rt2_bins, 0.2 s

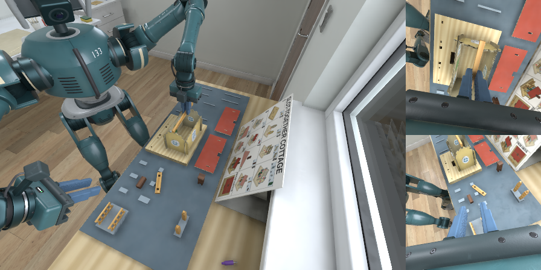R 538 -149 249, -18 69 -70, 97 26 1, 26. L 392 249 176, 0 0 -100, 88 47 0, 7. Base. Camera 844 -77 679, -47 45 -76, 65 76 5

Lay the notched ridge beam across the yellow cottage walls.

0 128 128 128 128 128 128 196 129 127 125 127 127 128 255 128 128 128
